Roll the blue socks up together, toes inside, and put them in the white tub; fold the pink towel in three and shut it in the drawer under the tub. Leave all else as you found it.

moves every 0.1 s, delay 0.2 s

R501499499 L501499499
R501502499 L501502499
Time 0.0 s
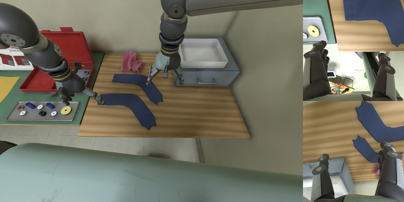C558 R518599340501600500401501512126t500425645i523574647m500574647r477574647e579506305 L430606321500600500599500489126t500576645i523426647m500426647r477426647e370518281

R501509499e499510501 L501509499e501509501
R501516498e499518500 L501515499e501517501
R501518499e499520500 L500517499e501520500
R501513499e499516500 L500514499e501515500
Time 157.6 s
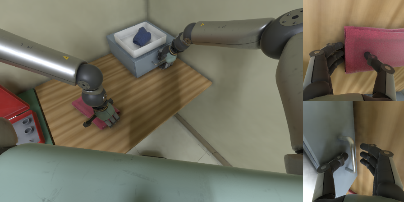C558 R519628406466584542552555435030t500477644i523525646m500525647r477525647e578536315 L446639315487599510423483562053t500537645i523466646m500467646r477467646e394529314

Rt500496502m500499500r500499500 Lt500499500i500499501m500499501r500499501
Rt500501501i500497501m500496500r500495500 L499503500501500502500t500496500i500503501m500503501r500503501
Rt500503501i500496501m500495500 L498503501502500503500t500492500i500507501m500507501r500507501
Rt500503501i500496500m500495500r500495500 L497503502503500503500t500489500i500510501m500510501r500510501
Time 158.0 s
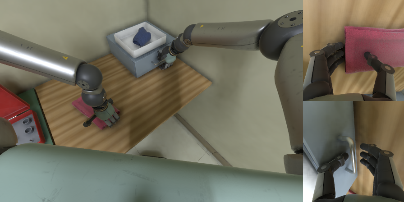C558 R519628407465583543552555435028t500479644i523525646m500524647r477525647e578536316 L446639316487599510423484562052t500537645i523467646m500467646r477467646e394529315

Rt500504501i500494500m500495500r500494500 L495503503503500503500t500488500i500512500m500512500r500512500
Rt500504500i500494500m500495500r500495500 L495503502503500504500t500487500i500512500m500512500r500512500
Rt500505500i500495500m500495500r500494500 L496503502503499504500t500487500i500510500m500510500r500505500
Rt500505500i500494500m500495500r500494500 L497502501502500503500t500494499i500505500m500505500r500505500
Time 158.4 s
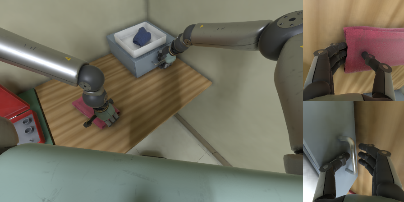C558 R518629407465583543552555435020t500482645i523521647m500519647r477519647e578537316 L445639316485598513424480561035t500529645i523476647m500476647r477476647e396529316

Rt500505500i500494500m500495500r500494500 L497501501502500503500t500493499i500503500m500503500r500504500
Rt500505500i500495500m500495500r500494500 L497501500502500503500t500489496i500504499m500504499r500505499
Rt500505500i500494500m500495500r500494500 L497501501502500503500t500478490i500510496m500511496r500510496
Rt500505500i500494500m500495500r500494500 L497501501502500503500t500470484i500516494m500516494r500515494
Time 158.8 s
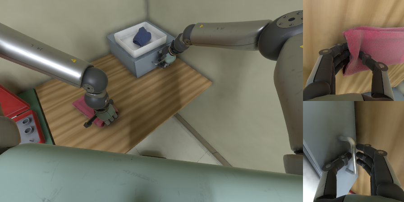C558 R518629407465584543552555435007t500488645i523513647m500513647r477511647e578537315 L444640317480597516425474560018t500520645i523485646m500484646r477485646e401528318

Rt500504500i500494500m500495500r500495500 L498501500502500503500t500475487i500513495r500512496
Rt500501499i500499499m500499499r500498499 L498500500502500503500t500481490i500507497m500513496r500507498
Rt500510495i500494497m500494497r500494497 L498500500502500503500t500484492i500504499m500512497r500503499
Rt500521489i500489495m500488495r500489495 L498500501503500503500t500487495i500502500m500510498r500501500
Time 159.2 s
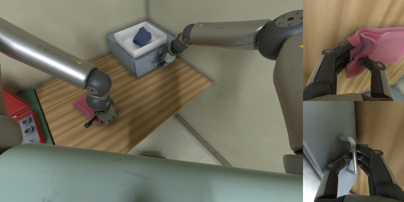C558 R518629407466584542552554434000t500493645i523507647m500508647r477505647e578536315 L443640317476595519426469560008t500512643i523494643m500486645r477493643e405528320

Rt500528482i500485493m500483492r500485492 L498500501t500489496i500501500m500509498r500500501
Rt500520488i500492496m500486494r500492496 L498500501501500502500t500491496i500500501m500508498
Rt500521485i500495497m500482492r500493496 Lt500493498i500499501m500507499r500499501
Rt500524482i500495497m500479490r500493496 Lt500496499i500498501m500506500r500499501
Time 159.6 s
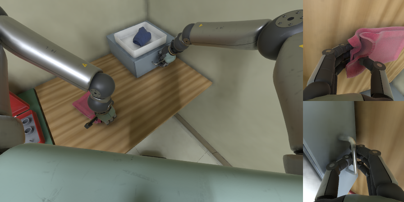C558 R518629407466584542552554434000t500498643i523498643m500510647r477498643e577536315 L442640318473594522427466559009t500512643i523493644m500486646r477492644e408528322

Rt500524483i500495498 Lt500497500m500505500r500498501
Rt500523483 Lt500498500i500498501m500504500
Rr500494497 Lr500499500
Lt500498499r500499500
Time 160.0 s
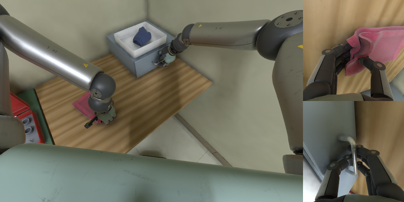C558 R518629407466584542553554434000t500500642i523495641m500511647r477495642e577537315 L442640318472594522427465559010t500514645i523491645m500486647r477490646e409528322

hold
Rm500478490 Lt500497500i500501500m500499500r500502500
Lt500488496m500511496
Lm500517493
Lr500501500
L500501499
hold
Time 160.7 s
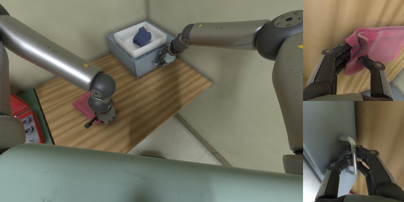C558 R518629407466584542553554434000t500501641i523494641m500511647r477494642e577537315 L442640318472594522427465559009t500513645i523490646m500487646r477489646e409528322

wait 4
R503497496 L499497500500500499500m500517493
R505497494 L498493501498501497500
R507496491r500495498e513503497 L496485503496502495500
R510496487e517502496 L495476505494503493500i500501500
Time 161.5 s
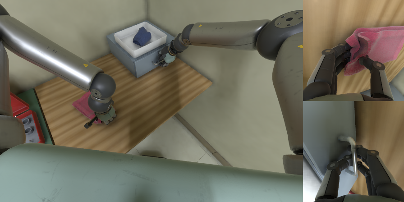C558 R518629406466584542553554434000t500500642i523494641m500511647r477494641e578536315 L442639318473594522427466559008t500513645i523490646m500487646r477489647e405527319

R514496483t500523483e519499495 L494468507491504491500
R517496480 L492462509489505488500
R519496477 L492458512489505487500
R522496474t500523484 L492457514490503488500
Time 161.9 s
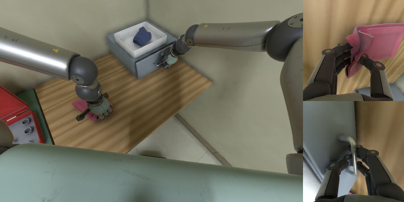C558 R521629402466584542553554434000t500500642i523494641m500511647r477494642e584536313 L440630320483598514427478565008t500513645i523490647m500487647r477489647e389523307

R524496473 L494458517494495492500e487492479
R524496472 L495458518498486497500e497487490
R525496471t500523483r500494497 L496458519501481499500e503484495
R525496471 L496460519501480499500e507478495
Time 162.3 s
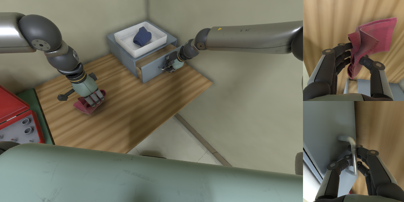C558 R529629393466584542553554434000t500500642i523495642m500511647r477494642e596534309 L436612327501600500426500567008t500513645i523490647m500487647r477489647e375522290

R525496471e531502482 L499461519501480499500e511475498
R525496472e532506480 L503463519501480499500e515472500
R526496472 L510464519501480499500e518473504
R526496472 L515466518500480499500e521476508
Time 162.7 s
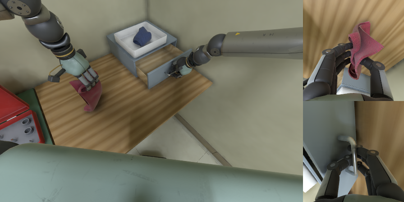C558 R538629382466584542552554434000t500500642i523495642m500511647r477494643e608532302 L434594336504600502410502543008t500513645i523490647m500488646r477489647e376513287

R526496471 L522469517500479498500e526473509
R526496472e527504475 L528471517500479498500e528474510
R525496473e527510474 L531472516501479498500e529480514
R524496474 L534474516500478498500e530484515
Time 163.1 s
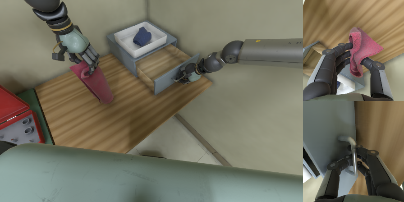C558 R547629370466584542552554434000t500500642i523495642m500511647r477494643e620533293 L441580345505600503401505513008t500513645i523490647m500488646r477489647e385501289

R522496477 L534475515500479498500e533481512
R520496481 L531476514500481498500e533482509
R517496484 L526479512501484498500e527488508
R514496487 L521484509501487499500e521493509
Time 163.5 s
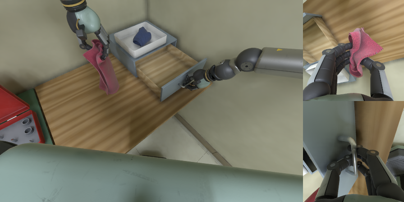C558 R555629360465584542552554434000t500500642i523495642m500511647r477494643e629536282 L454569353507600505402508481007t500513645i523490647m500488646r477489647e398492294

R510496492r500494496 L514489505500491499500e515496507
R507496495 L508493503500495499500
R506496497 L503497501
L501498499500499500500
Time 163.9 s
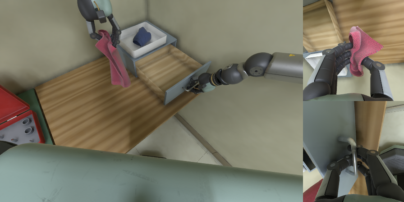C558 R559629355465584542552554434000t500500642i523495642m500511647r477494642e633536277 L464561358508599506408510461007t500513645i523490647m500488646r477489647e407488297

R504496498501501500500
Rr500495497
hold
R504496499500500500500
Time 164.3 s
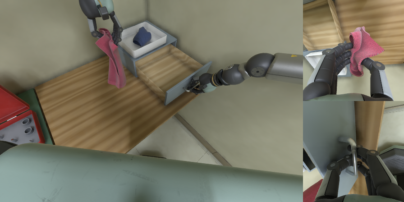C558 R559629354466584542552554434000t500500642i523495642m500511647r477494642e633537276 L465561358508599506409510460007t500513645i523490647m500488646r477489647e408488297

Ri500497499
L501499497
Rt500524483
Rt500523483r500495498
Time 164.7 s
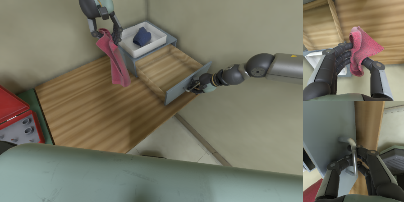C558 R559629354466584542552554434000t500501642i523495642m500511647r477494642e633537276 L465561358508599506409510460007t500513645i523490647m500488646r477489647e408488297

Ri500496498m500477490
hold
Rr500494497
Rt500523483
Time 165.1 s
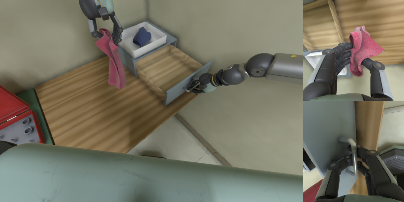C558 R560629354466584542553554434000t500501642i523495642m500511648r477494643e633536276 L465561358508599506409510460007t500513645i523490647m500488646r477489647e408488297

hold
hold
hold
hold
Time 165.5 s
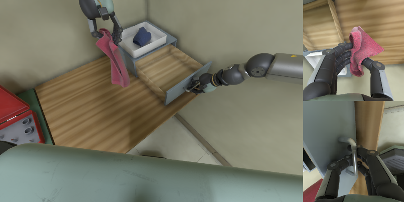C558 R560629354466584542553554434000t500501642i523495642m500511648r477494643e633536276 L465561358508599506409510460007t500513645i523490647m500488646r477489647e408488297

hold
hold
Ri500497498r500495497
Rt500524483
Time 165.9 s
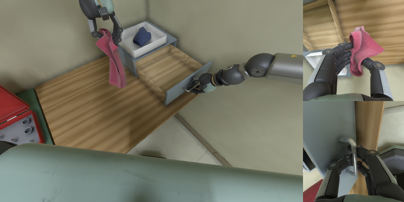C558 R560629354466584542553554434000t500501642i523495642m500511648r477494643e633536276 L465561358508599506409510460007t500513645i523490647m500488646r477489647e408488297

hold
hold
hold
hold
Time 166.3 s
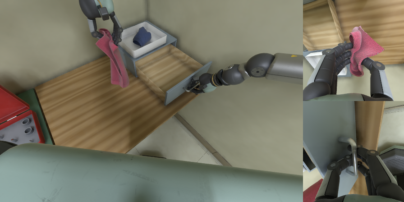C558 R560629354466584542552554434000t500501642i523495642m500512648r477494643e633536276 L465561358508599506409510460007t500513645i523490647m500488646r477489647e408488297

Rt500524482
hold
hold
hold
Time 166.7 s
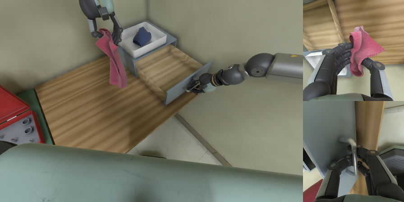C558 R560629354466584542553554434000t500501642i523495642m500512648r477495643e633536276 L465561358508599506409510460007t500513645i523490647m500488646r477489647e408488297

hold
hold
Ri500497499r500495498
hold
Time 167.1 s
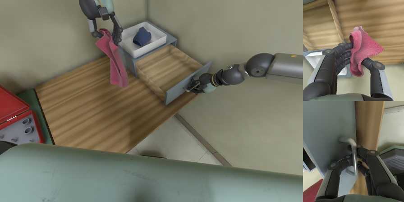C558 R559629354466584542553554434000t500501642i523495642m500512648r477495643e633536276 L465561358508599506409510460007t500513645i523490647m500488646r477489647e408488297

hold
Rt500524481i500496498r500494497
Rm500476489
hold
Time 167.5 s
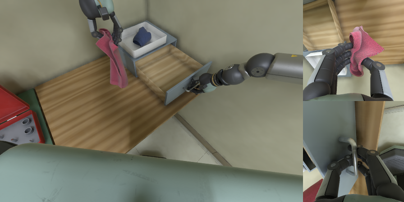C558 R559629354466584542553554435000t500501642i523495643m500512648r477495643e633536276 L465561358508599506409510460007t500513645i523490647m500488646r477489647e408488297

L501498498
L516498500500495500500
L535498504500490499500e530493510
Rt500523483i500495497r500493496 L546498506499487499500e539492511
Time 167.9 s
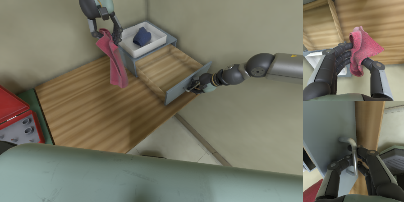C558 R560629354466584542553554435000t500501642i523495643m500512648r477495643e633536276 L465561358508599506409510460007t500513645i523490647m500488646r477489647e408488297

Ri500496498 L548497506499487500500e541496514
Rr500494497 L546499508499489500500e544502517
L543502511499490501500e549505517
L540506514497494503500e559508516
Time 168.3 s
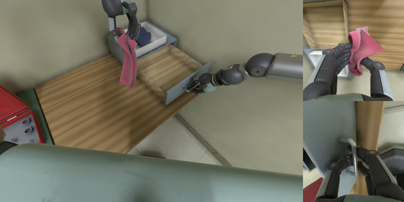C558 R559630354466584542552554435000t500501642i523495642m500512648r477495643e633537276 L485561361507600506418509443007t500513645i523490647m500488646r477489647e427486303

Rt500524482 L536511518496498506500
L529521516496500506500
L520531511496500505500
Ri500497498 L512537508497500504500t500489496
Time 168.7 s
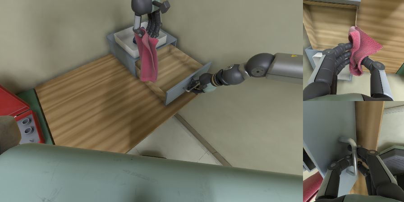C558 R559629354466584542552554435000t500501642i523495643m500512648r477495643e633536276 L502565368501600501422501437007t500513645i523490647m500488646r477489647e454491309

L511538508498500502500
L516534512501500499500
L522530517504500496500
L525527520506500494500
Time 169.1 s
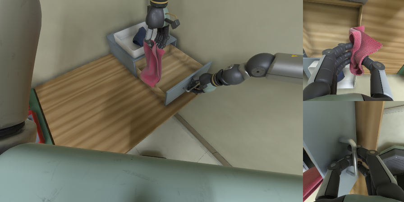C558 R559629354466584542552554434000t500502642i523495642m500512648r477495643e633536276 L509581373496600496422494438007t500514645i523490647m500489646r477490647e465502315

L527526521506500493500
Ri500498499 L527527521507499492500
L526529520508500492500
Rr500495497 L524530519508500491500
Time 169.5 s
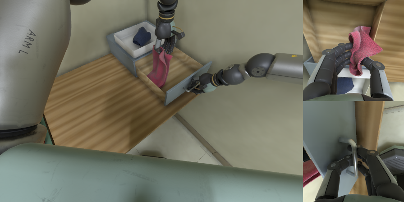C558 R559629354466584542552554434000t500502642i523495642m500512648r477495643e633536276 L519593381503600502422504438007t500513645i523490647m500488646r477490647e468511318

L523530518507500491500
L521530517507500491500
L519530515507500492500
L516527513506500493500
